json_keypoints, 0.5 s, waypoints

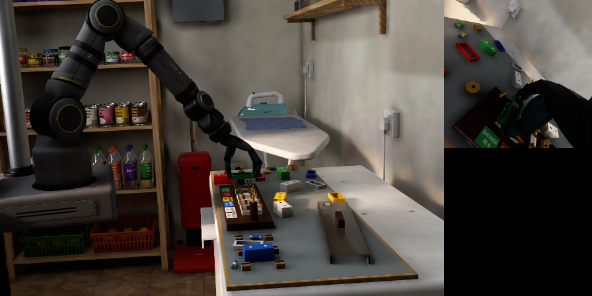R 512 44 72, 0 0 -100, 98 -18 0, 52, tips 13 8 104, 20 72 105, 6 72 105. Base. Camera 166 -1275 399, 21 96 -18, 97 -23 -4
{"arm": {"points": [511.5, 43.6, 192.4, 476.4, 50.3, 72.3, 547.3, 37.6, 72.5], "thumb": [12.9, 7.7, 104.5], "index": [20.0, 72.3, 105.5], "middle": [5.7, 72.3, 105.1]}, "base": [0.0, 0.0, 0.000]}

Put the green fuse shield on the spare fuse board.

{"arm": {"points": [511.7, 42.8, 180.9, 484.1, 48.8, 60.8, 540.5, 38.6, 61.0], "thumb": [15.0, 36.3, 99.3], "index": [18.9, 58.0, 104.5], "middle": [5.2, 56.9, 102.2]}}
